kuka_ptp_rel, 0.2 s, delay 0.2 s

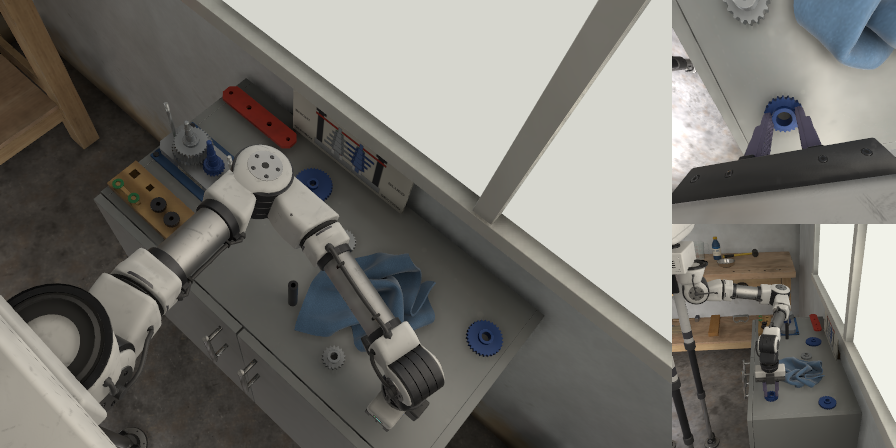R joints -15 80 100 118 -76 -86 -15, 540 -299 22, 1 0 -100, 100 1 1, 31. Torso joints 665. Base. Camera 292 -294 1081, 37 25 -90, 67 -73 7

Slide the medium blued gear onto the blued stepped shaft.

PTP_REL {A1 -2.11, A2 1.34, A3 -2.08, A4 2.08, A5 -2.11, A6 -1.51, A7 0.49}
GRIP(0.4)
